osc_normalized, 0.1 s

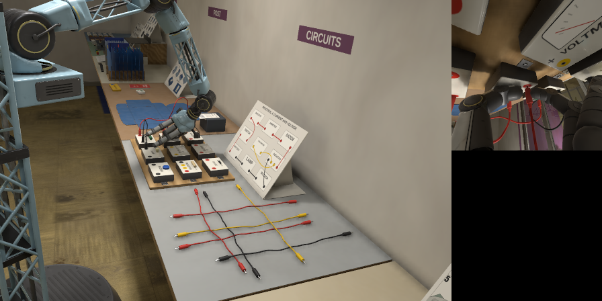R 668 33 55, -21 60 -77, -98 -12 18, 13, tips 0 -19 158, 30 123 159, 0 17 160, -30 123 158. Base. Camera -431 -1201 712, 72 58 -39, 65 -75 8

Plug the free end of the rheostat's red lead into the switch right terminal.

[-0.008, 0.009, 0.059, 0.000, 0.000, 0.000, 0.84, 0.000, 0.000, 0.000, 0.000, 0.000, 0.000, 0.000, 0.000, 0.000, 0.000, 0.000, 0.000, 0.000, 0.000, 0.000]
